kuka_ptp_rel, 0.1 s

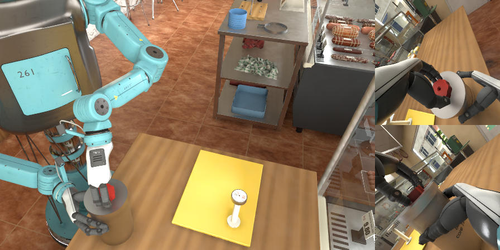R joints 21 13 -48 78 93 26 19, 558 -16 115, 58 81 -3, 81 -58 0, 96, tips 15 -11 123, 21 105 124, 4 103 125. L joints 74 13 -74 82 42 -71 46, 564 -14 190, -1 0 -100, -93 37 0, 43, tips 15 -13 124, 24 -70 125, 6 -72 125. Torso joints 363. Base. Camera 1025 -96 799, -60 45 -67, 60 80 1

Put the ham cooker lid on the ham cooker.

R: PTP_REL {A1 -0.01, A2 -0.02, A3 0.00, A4 0.02, A5 0.03, A6 0.01, A7 -0.07}
R: GRIP(84.5)
L: PTP_REL {A1 0.34, A2 0.57, A3 0.59, A4 -2.59, A5 8.15, A6 3.30, A7 -14.34}
L: GRIP(28.4)
